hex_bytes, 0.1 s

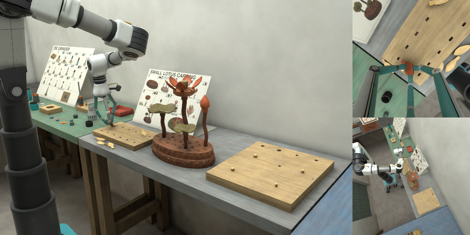R -350 488 1465, 6 100 8, -58 10 -81, 6, tips 0 -21 197, 4 -1 199, -4 -1 199. Base. Camera 543, -1 31 95, 100 4 0

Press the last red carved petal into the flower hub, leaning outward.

800800800800800800E57800800800800800800800800800800800800
